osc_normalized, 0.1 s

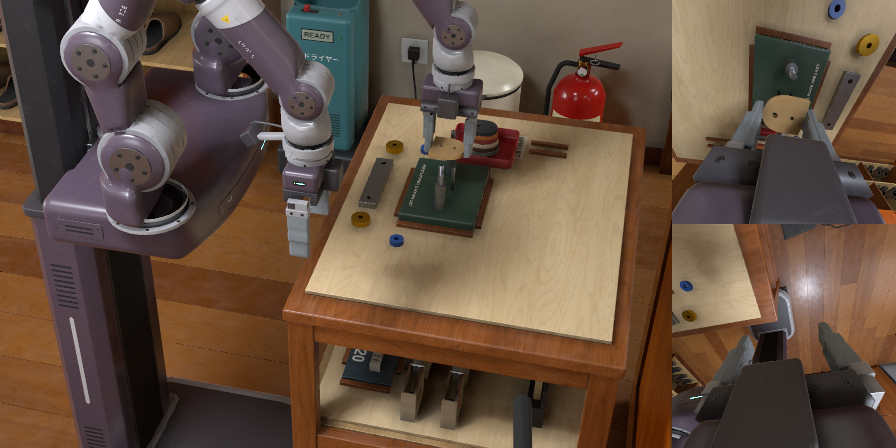R 298 -175 195, -1 0 -100, 0 -100 0, 94. L 440 193 124, 0 -1 -100, -100 2 0, 57. Base. Camera 660 -1408 1162, -20 77 -60, 97 25 -1

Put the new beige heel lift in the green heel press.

[0.002, 0.000, -0.001, 0.000, 0.000, 0.000, -1.00, 0.001, 0.001, -0.038, 0.000, 0.000, 0.000, 0.00, 0.000, 0.000, 0.000]
